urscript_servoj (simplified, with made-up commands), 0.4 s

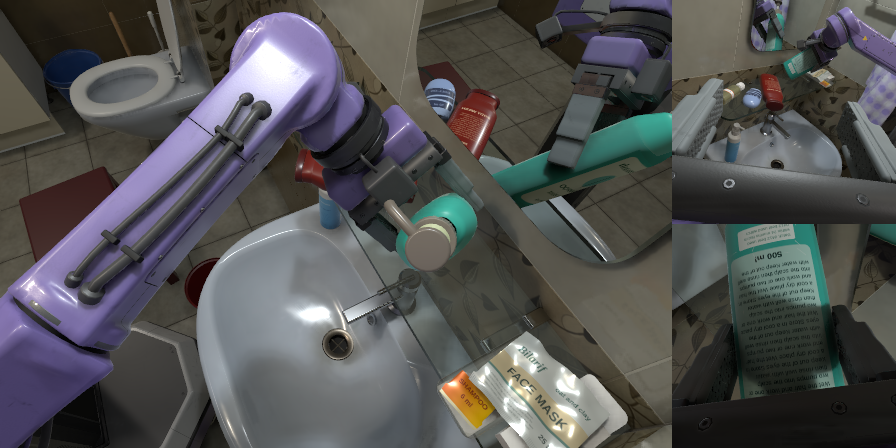R joints 131 32 61 66 51 99 -86, 687 -342 1277, 53 -45 -72, 81 2 58, 75. L joints 155 87 75 132 105 44 7, 401 165 1415, 67 -74 -7, -73 -67 10, 94. Torso joints 781. Camera 488 -502 1635, 25 48 -84, 90 -44 1
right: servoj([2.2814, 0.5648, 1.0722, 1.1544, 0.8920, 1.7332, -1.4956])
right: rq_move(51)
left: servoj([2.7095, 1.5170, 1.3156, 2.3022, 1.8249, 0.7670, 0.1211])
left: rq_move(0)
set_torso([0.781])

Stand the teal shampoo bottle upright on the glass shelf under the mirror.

right: servoj([2.2647, 0.5847, 1.0630, 1.1178, 0.9382, 1.5340, -2.1980])
right: rq_move(79)
left: servoj([2.7102, 1.5207, 1.3161, 2.3044, 1.8256, 0.7685, 0.1193])
